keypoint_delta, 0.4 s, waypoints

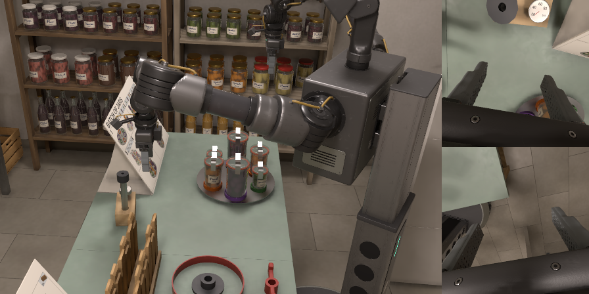R 224 691 1864, 1 100 0, 3 0 100, 92. L -191 786 1274, 1 100 1, 1 -1 100, 72. Base. Camera 993, 2 50 87, 100 -4 0

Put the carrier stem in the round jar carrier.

R500500500 L421494469498501498500500498 B500500500
